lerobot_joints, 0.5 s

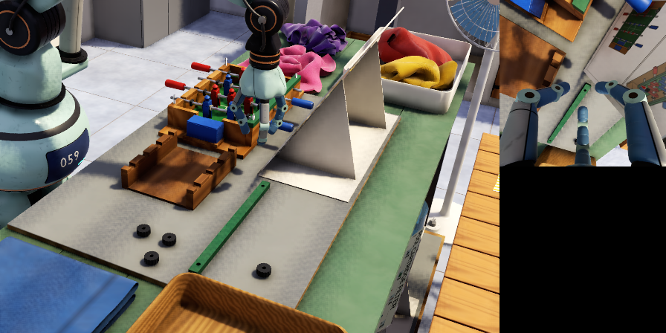R joints -10 23 101 -1 46 11, 470 89 129, 1 1 -100, 100 1 1, 45, tips 0 -31 147, 27 15 147, -26 15 147. Torso joints 230. Base. Camera 885 -963 726, -32 79 -52, 91 41 6
{"j1.pos": -10.1, "j2.pos": 22.7, "j3.pos": 100.9, "j4.pos": -1.5, "j5.pos": 46.2, "j6.pos": 10.6, "grip.pos": 32, "thumb_x.pos": 0.0, "thumb_y.pos": -30.9, "thumb_z.pos": 146.8, "index_x.pos": 26.6, "index_y.pos": 14.9, "index_z.pos": 146.9, "middle_x.pos": -25.9, "middle_y.pos": 15.1, "middle_z.pos": 146.7, "t1.pos": 229.5, "forward.pos": 0.0, "left.pos": 0.0, "turn_left.pos": 0.0}

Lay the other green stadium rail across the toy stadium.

{"j1.pos": 4.8, "j2.pos": 28.8, "j3.pos": 95.7, "j4.pos": 1.2, "j5.pos": 45.6, "j6.pos": -5.9, "grip.pos": 32, "thumb_x.pos": 0.0, "thumb_y.pos": -30.6, "thumb_z.pos": 146.6, "index_x.pos": 26.3, "index_y.pos": 15.3, "index_z.pos": 146.7, "middle_x.pos": -25.9, "middle_y.pos": 15.0, "middle_z.pos": 146.8, "t1.pos": 229.5, "forward.pos": -0.1, "left.pos": 0.0, "turn_left.pos": 0.0}
